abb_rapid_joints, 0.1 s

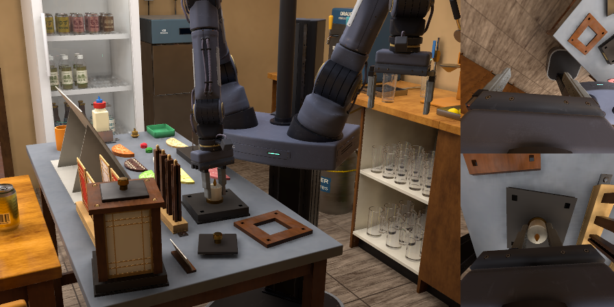R joints -37 54 -17 119 2 11 -40, 366 -28 53, 6 12 -99, 90 -45 0, 36. L joints 3 -4 -22 102 -20 74 -21, 320 422 338, 0 0 -100, 0 -100 0, 110. Torso joints 581. Base. Camera 1488 630 584, -84 -46 -31, -48 88 1
T_ROB_R: MoveAbsJ [-36.5,54.5,-16.9,119.0,1.9,10.5,-39.8], vmax, fine, tool0;
T_ROB_R: g_MoveTo 36.5;
T_ROB_L: MoveAbsJ [3.1,-3.6,-21.8,102.0,-20.3,73.6,-20.5], vmax, fine, tool0;
T_ROB_L: g_MoveTo 110.0;
Set_torso [581.3];
Set_base [0.0,0.0,0.0];

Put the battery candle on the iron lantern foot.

T_ROB_R: MoveAbsJ [-36.0,54.6,-16.6,119.0,1.7,10.3,-40.1], vmax, fine, tool0;
T_ROB_R: g_MoveTo 59.5;
T_ROB_L: MoveAbsJ [3.1,-3.6,-21.7,101.9,-20.3,73.7,-20.5], vmax, fine, tool0;
